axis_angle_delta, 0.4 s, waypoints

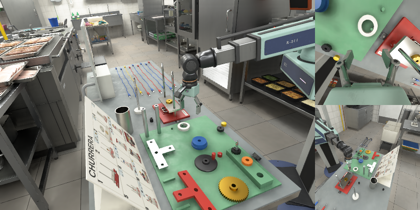R 603 162 82, 0 0 -100, 89 -45 0, 77. Base. Camera 543 965 568, 23 -84 -49, -97 -21 -9

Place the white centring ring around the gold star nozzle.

position: 2.8 4.7 -2.4; rotation: 0.00 0.00 -1.00 2.0
base: 0.0 0.0 0.0
